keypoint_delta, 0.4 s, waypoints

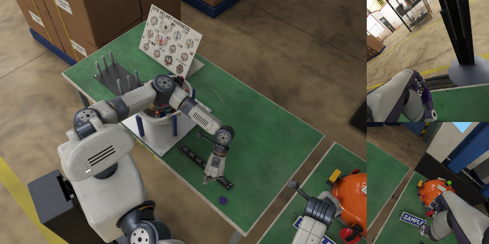R 445 1020 334, 0 100 -1, 80 1 60, 18, tips 15 24 124, 15 71 125, 6 44 74, -10 40 66, -21 39 59. L 108 1236 555, -5 100 2, 34 0 94, 18, tips 17 -24 106, 17 -69 108, 6 -45 65, -10 -42 57, -22 -41 52. Base. Camera 2113, 0 83 56, 100 0 0

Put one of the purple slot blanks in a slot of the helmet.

R500500500503500503496500497t500500500i500500500m500500500r500500500l500500499 L516446544453495484476495510t500499499i501505499m500500500r500500500l500500500 B500500500
